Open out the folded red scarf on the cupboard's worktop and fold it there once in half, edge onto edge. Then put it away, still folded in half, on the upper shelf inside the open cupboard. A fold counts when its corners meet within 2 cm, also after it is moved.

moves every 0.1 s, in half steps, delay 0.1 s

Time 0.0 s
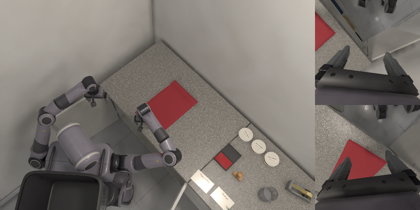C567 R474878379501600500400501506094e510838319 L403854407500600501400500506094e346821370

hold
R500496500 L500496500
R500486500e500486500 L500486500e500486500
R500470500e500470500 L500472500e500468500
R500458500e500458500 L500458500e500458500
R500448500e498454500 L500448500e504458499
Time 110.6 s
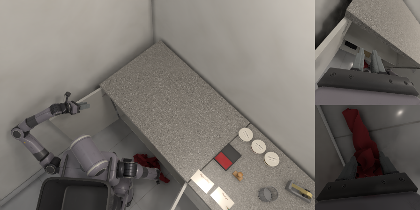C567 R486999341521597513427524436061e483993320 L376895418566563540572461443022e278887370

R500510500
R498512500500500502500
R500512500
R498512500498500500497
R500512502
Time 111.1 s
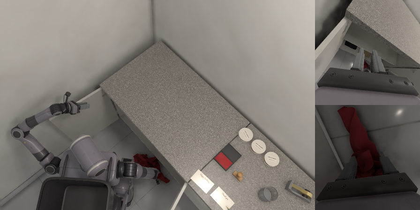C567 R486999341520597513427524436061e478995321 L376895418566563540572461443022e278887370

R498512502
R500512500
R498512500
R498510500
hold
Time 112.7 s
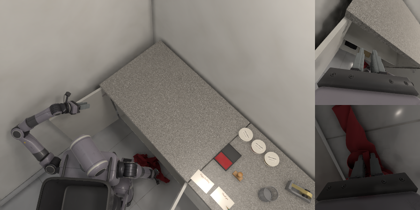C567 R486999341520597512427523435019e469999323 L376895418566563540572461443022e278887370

hold
hold
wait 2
R502484498502498500500
R504468499504498503500
R508458499506500503500
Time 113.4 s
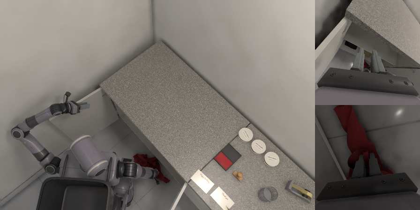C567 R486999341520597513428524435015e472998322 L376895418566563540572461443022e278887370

R504450499508500503500e577458482
R506438499509498506500e577450478
R508432499509498506500e574444473
R508430499511498506500e566444473
R504448501e544460482
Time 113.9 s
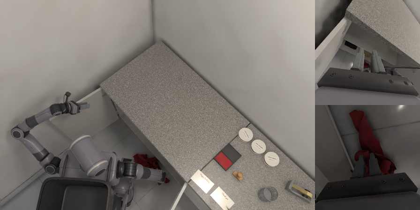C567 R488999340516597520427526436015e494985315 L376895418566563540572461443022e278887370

R500476500504500503500
hold
hold
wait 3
R500502500
hold
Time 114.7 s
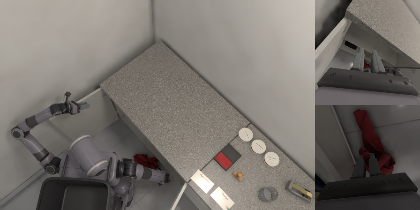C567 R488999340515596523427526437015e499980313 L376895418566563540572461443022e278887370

hold
hold
R497496495511500504500
R492488490525502509500
R488484486530502512500
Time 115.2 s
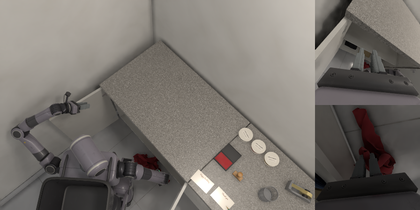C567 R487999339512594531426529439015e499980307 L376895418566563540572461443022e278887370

R490486488530502512500
R492486488528502511500
R490486488526500513500
R491490492517500509500
hold
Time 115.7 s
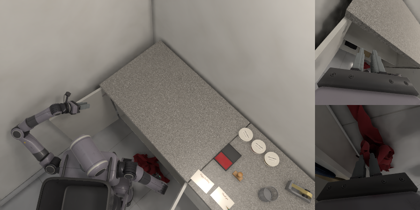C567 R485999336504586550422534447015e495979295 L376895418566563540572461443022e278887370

hold
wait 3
R502498502
hold
hold
hold
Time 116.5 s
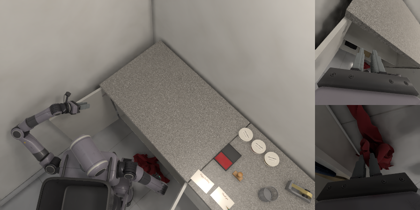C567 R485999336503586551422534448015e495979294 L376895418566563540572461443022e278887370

hold
R500496500 L500496500
R500490500e498490498 L500490500e500488500
R500482500e496482497 L500482500e500480500
R498476498e498476500 L500478500e500474500
R498472498e500470500 L500472500e500470500
R500464500e500464500 L500464500e500464500
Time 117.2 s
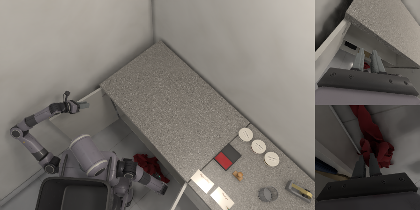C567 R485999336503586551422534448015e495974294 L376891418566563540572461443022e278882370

R500458500e500458500 L500458500e500460500
R500452500e504454499 L500454500e502456500
R500448500e507450497 L500448500e504454501
R500450500e504452499 L500450498e502456500
R500454500e502456500 L500456500e500456500
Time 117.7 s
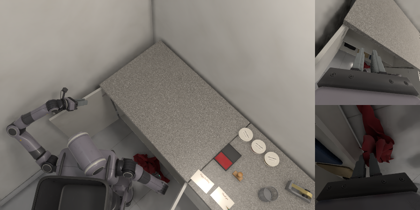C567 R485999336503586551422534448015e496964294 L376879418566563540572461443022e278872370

R500458502e500458500 L500460500e500458500
R500460500e498460500 L500460500e500458500
R500456500e500456500 L500454500e500456500
R500454500e500456500 L500454500e500456500
R500456500e500456500 L500456500e500456500
